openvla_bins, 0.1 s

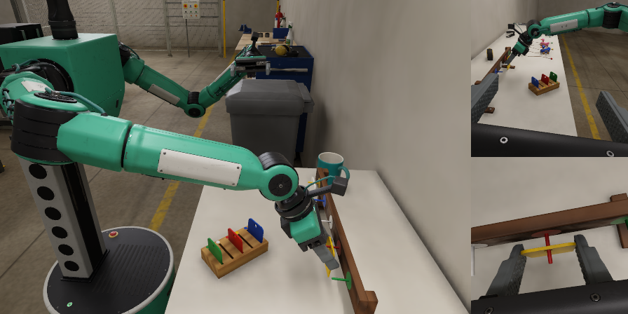R 187 188 603, 57 75 35, -9 47 -88, 55. L 49 -292 1030, -9 53 -84, -99 1 11, 110. Camera 550, 0 -88 -47

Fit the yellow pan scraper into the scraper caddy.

127 127 128 128 128 128 114 128 128 128 128 128 128 255
